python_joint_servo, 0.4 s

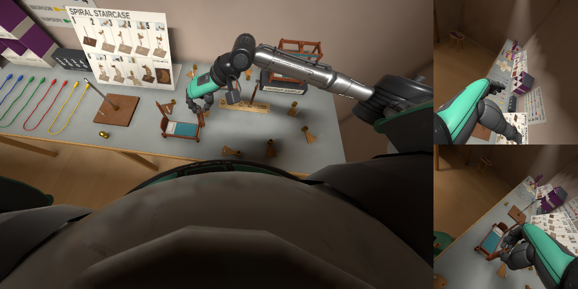R joints 50 42 -66 117 71 -61 -14, 355 1 192, 0 2 -100, 18 98 2, 4, tips 16 40 123, 21 59 124, 4 58 124, -10 40 66, -21 39 59. L joints 19 123 22 115 84 -89 153, 410 406 686, 89 0 -45, 13 -95 27, 96, tips 15 12 123, 21 -106 124, 4 -106 125, -13 -107 122, -28 -104 102. Torso joints 419. Base. Head -8 68. Camera 59 -8 603, 37 -5 -93, -14 -99 0
right.servo_j([0.878, 0.741, -1.159, 2.050, 1.239, -1.063, -0.252])
right.gripper.move(0.004)
right.move_thumb(0.016, 0.040, 0.123)
right.move_index(0.021, 0.059, 0.124)
right.move_middle(0.004, 0.058, 0.124)
right.move_ring(-0.010, 0.040, 0.066)
right.move_little(-0.021, 0.039, 0.059)
left.servo_j([0.334, 2.154, 0.380, 2.005, 1.462, -1.552, 2.677])
left.gripper.move(0.096)
left.move_thumb(0.015, 0.012, 0.123)
left.move_index(0.021, -0.106, 0.124)
left.move_middle(0.004, -0.106, 0.125)
left.move_ring(-0.013, -0.107, 0.122)
left.move_little(-0.028, -0.104, 0.102)
torso.move(0.419)
base.move(0.000, 0.000, 0.000)
head.move(-0.142, 1.185)

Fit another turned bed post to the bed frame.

right.servo_j([0.867, 0.652, -1.213, 2.041, 1.246, -1.075, -0.342])
right.gripper.move(0.000)
right.move_thumb(0.016, 0.045, 0.121)
right.move_index(0.021, 0.056, 0.123)
right.move_middle(0.004, 0.055, 0.122)
left.servo_j([0.333, 2.156, 0.382, 2.006, 1.463, -1.552, 2.679])
